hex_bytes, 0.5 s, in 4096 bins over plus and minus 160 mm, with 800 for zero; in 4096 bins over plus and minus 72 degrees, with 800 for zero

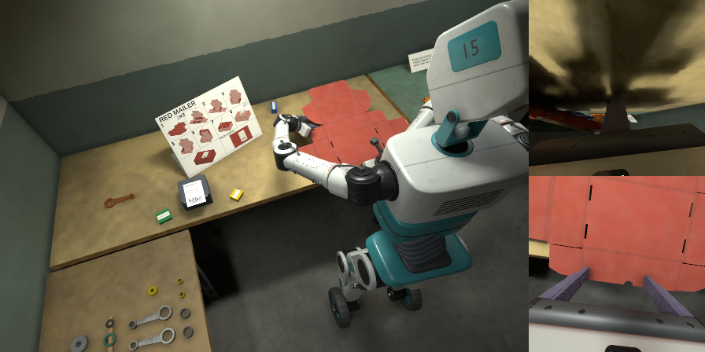R 362 1088 811, -14 90 42, 95 0 31, 128. L 198 1076 1073, 74 56 37, -52 12 85, 0. Base. Camera 1895, -6 80 60, 100 7 0

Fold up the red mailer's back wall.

A0C7FB6E77FC8AE7FD0007F9802806800800800FFF800800800
